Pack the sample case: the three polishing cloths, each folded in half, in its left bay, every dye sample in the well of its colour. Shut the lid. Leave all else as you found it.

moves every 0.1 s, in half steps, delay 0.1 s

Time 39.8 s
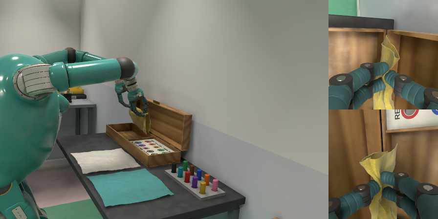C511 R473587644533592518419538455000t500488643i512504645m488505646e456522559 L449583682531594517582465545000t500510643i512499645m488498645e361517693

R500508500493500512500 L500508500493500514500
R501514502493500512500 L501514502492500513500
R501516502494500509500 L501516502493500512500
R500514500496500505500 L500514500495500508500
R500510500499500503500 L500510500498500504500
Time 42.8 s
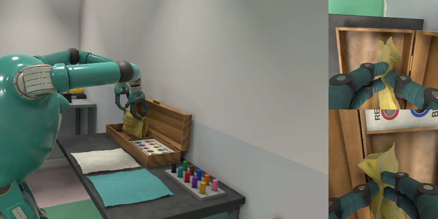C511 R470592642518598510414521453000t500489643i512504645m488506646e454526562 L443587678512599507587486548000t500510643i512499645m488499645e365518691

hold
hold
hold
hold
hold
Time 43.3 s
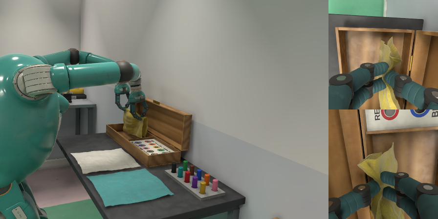C511 R470592642518598510414521453000t500489643i512504645m488506646e454526562 L443587678512599507587486548000t500510643i512499645m488499645e365518691

hold
hold
hold
hold
hold
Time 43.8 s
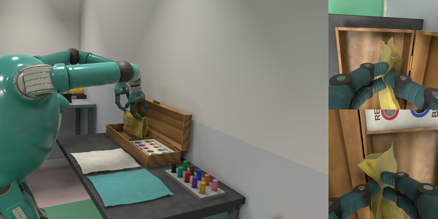C511 R470592642518598510414521453000t500489643i512504645m488506646e454526562 L443587678512599507587486548000t500510643i512499645m488499645e365518691

hold
hold
hold
hold
hold
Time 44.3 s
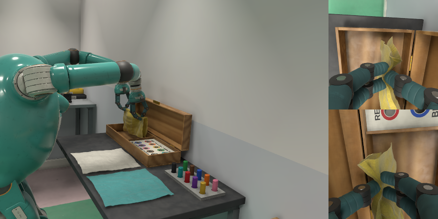C511 R470592642518598510414521453000t500489643i512504645m488506646e454526562 L443587678512599507587486548000t500510643i512499645m488499645e365518691

hold
hold
hold
hold
R501502502 L507500503
R505502504 L513500506
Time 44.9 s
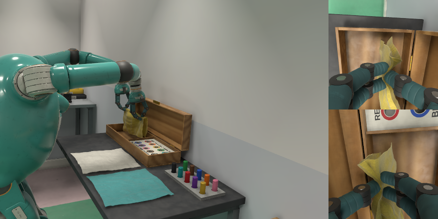C511 R470592642518598510414521453000t500489643i512504645m488506646e454526562 L444587678512599507587486548000t500510643i512499645m488499645e365518691

R509504506 L521500510501500497500
R513506508502500499500 L526500514
R513508508 L529502515502500496500
R512510507501500497500 L526502514502500496500
R509510506 L521500510502500496500
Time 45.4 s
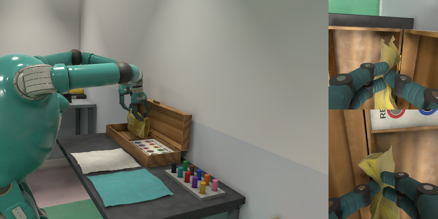C511 R473594644519598510415522453000t500489643i512504645m488506646e453528564 L450587681515599508586483548000t500510643i512499645m488499645e369520689

R506512506 L514500507502500496500
R504514502 L508506505
R503514501 L505512504
R503510501 L503514501
R500508500 L500512500
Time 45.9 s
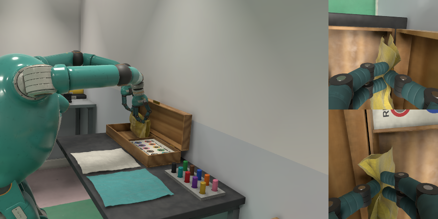C511 R474597645519598510415522453000t500489643i512504645m488506646e453530565 L453589683516598509586482548000t500510643i512499645m488499645e371521689

L500508500
L500502500
hold
hold
hold
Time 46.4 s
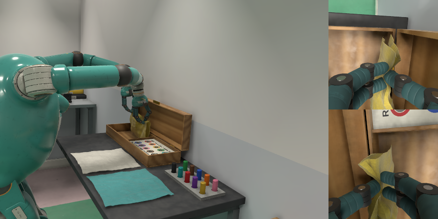C511 R474597644520598510415522453000t500489643i512504645m488506646e453530565 L453590683516598509586482548000t500510643i512499645m488499645e371522689

hold
hold
hold
R500502500 L499502498
R499506498 L496506498
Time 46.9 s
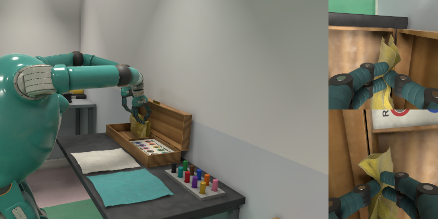C511 R474597644520598510415522453000t500489643i512504645m488506646e453530565 L453590682516598509586481548000t500510643i512499645m488499645e371522689

R496510498 L492510495
R496514498499500503500 L490512495498500501500
R493516497 L486516493499500503500
R492518495499500503500 L483518492498500504500
R492518495498500501500 L483518492
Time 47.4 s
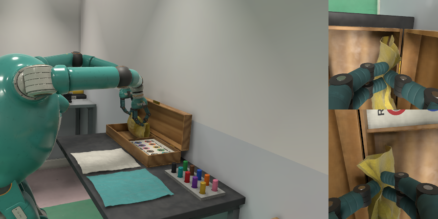C511 R473601644518598510414521453000t500489643i512504645m488506646e453532565 L450594681515599508586483548000t500510643i512499645m488499645e369523690

R492520495498500504500 L485520491499500503500
R490518495498500504500 L485520491499500503500
R490516495498500504500 L485520491498500504500
R488516493498500504500 L485520491498500504500
R487516492498500504500 L485520491498500504500
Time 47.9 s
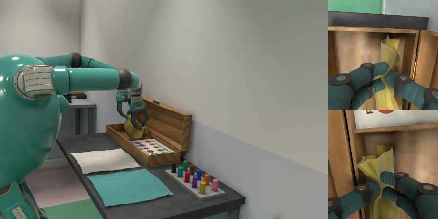C511 R470606642515599508414517452000t500489643i512504645m488506646e453534565 L445599678512599507587486548000t500510643i512499645m488499645e368525691

R487514492498500504500 L485520491498500504500
R486514493498500504500 L485520491496500505500
R486516493496500505500m500483491 L484520494497500507500
R486516493496500505500 L484520494497500507500
R486514493499500506500 L485520491496500505500
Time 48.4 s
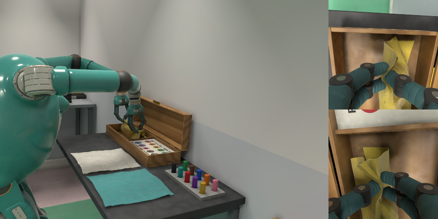C511 R466610640511599505413512452000t500489643i512504645m488506646e454537564 L441605676507600504587492548000t500510643i512499645m488499645e367527692

R486514493499500506500 L486522490496500505500
R488514493496500505500 L487520492497500507500
R486516493496500505500 L486522493497500507500
R486516493497500507500 L486522493497500507500
R488516493497500507500 L486522493495500508500e506504498
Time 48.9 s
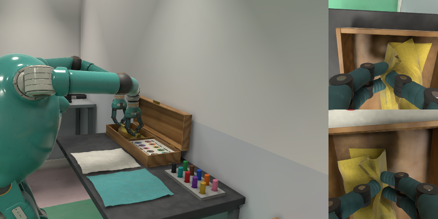C511 R462614638506600503413506452000t500489643i512504645m488506646e454539564 L437611674501600501587498549000t500510643i512499645m488499645e368530692

R488514493497500507500 L488522493495500508500
R488516493496500505500 L488520493495500508500
R490512495498500504500 L490518495495500508500
R490512495498500504500 L492516495496500505500
R494508494498500504500 L495512496498500504500
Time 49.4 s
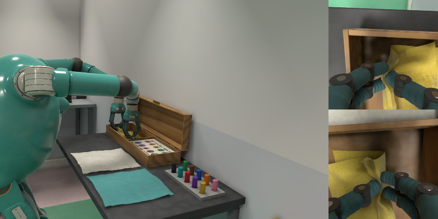C511 R459618636501600501412501452000t500489643i512504645m488506646e454542564 L434616672495600497587506548000t500510643i512499645m488499644e369532691

R496506498 L496508498
hold
hold
L500500500
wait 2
R499500498 L500502500
R499502498 L500504500501500497500
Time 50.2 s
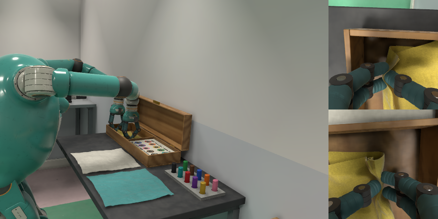C511 R459619636500600500412500452000t500489643i512504645m488506646e454542564 L433617672494600497587507548000t500510643i512499645m488499644e369532691

R499504498 L500506500503500493500
L501508502505500492500
R497504499 L504510502506500491500
R496506498 L504512502507500488500
R496506498 L505512504507500488500
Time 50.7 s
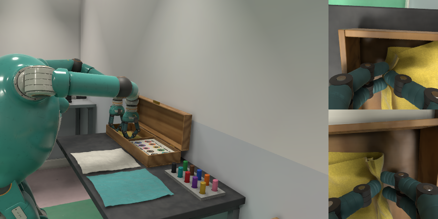C511 R458620636500600500412500452000t500489643i512504645m488506646e454543563 L434619672501600501588499548000t500510643i512499645m488499644e368533692

R496506498i500484492 L505512504507500488500
R496506498 L508510504506500487500
R496506498 L508508504507500486500
R496504498t500519491 L512508507508500487500
R496504498 L513508508508500487500
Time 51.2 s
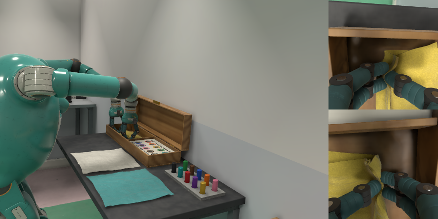C511 R457621635500600500412500452000t500489643i512503645m488505646e454543563 L437620673512599506587486548000t500510643i512499645m488499645e366533693

R497504499 L514504507507500488500
R499506498i500483491m500483491 L513502506505500490500
Rt500519490 L510500505503500493500
R499504498 L508500505502500496500
hold
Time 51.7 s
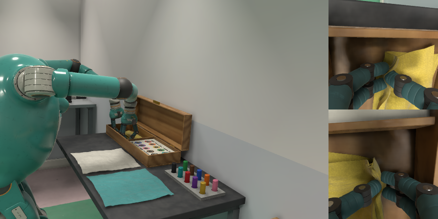C511 R456622635500600500412500452000t500489643i512504646m488505646e454543563 L440621675520597511585477547000t500510643i512499645m488499645e365534693

hold
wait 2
R500502500t500516492i500486493m500486493 Lt500483492i500514493m500511494
R503500501t500506497i500498497m500498497 L500498500t500494497i500500498m500499498
Rt500494501i500512500m500511500 Lt500507501i500485501m500485501
R504498502t500489502i500516501m500516501 L500498500t500512502i500481501m500481502
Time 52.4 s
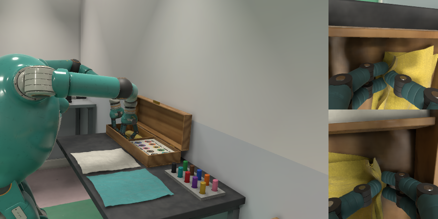C511 R457622635500600500412500452000t500489643i512507645m488507644e454543563 L440621675520597512585476547000t500510643i512495645m488495644e365533693

Rt500487503i500517501m500517502 L500498500t500514503i500481501m500482502
R498496501t500493502i500515501m500515502 L498496501t500508502i500489501m500490501
R496496501i500513501m500512501 L497498499i500493501m500494501
R496496501i500511501m500510501 L497498499i500495501m500496501
R493492500i500509501 L499494498i500496501
